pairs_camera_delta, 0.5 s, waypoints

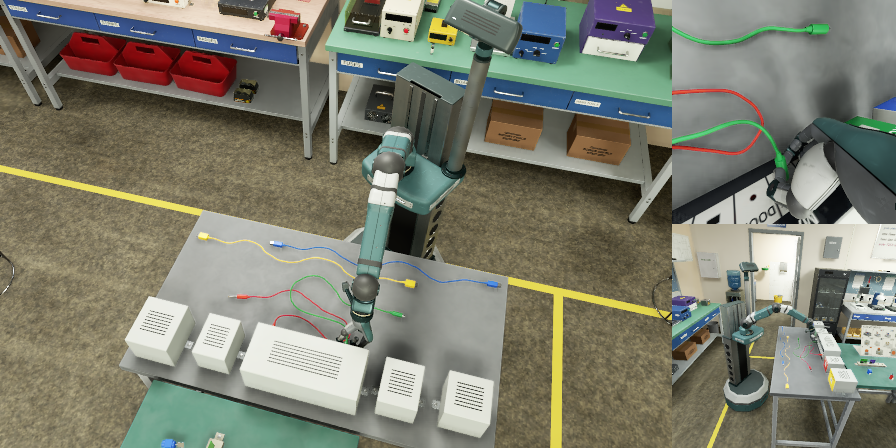R 23 371 1577, -66 71 23, 72 51 47, 2, tips 20 33 107, 19 57 109, 6 45 63. Base. Camera 2369, 0 -61 -79

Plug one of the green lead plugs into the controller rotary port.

position x=-1 y=+4 z=-6 rotation rx=+0.7 ry=-4.6 rz=-2.3 grip=-2 thumb thumb_x=+0 thumb_y=+18 thumb_z=-11 index index_x=+4 index_y=-18 index_z=-12 middle middle_x=+0 middle_y=+0 middle_z=+0 | base forward=+0 left=+0 turn_left=+0.0
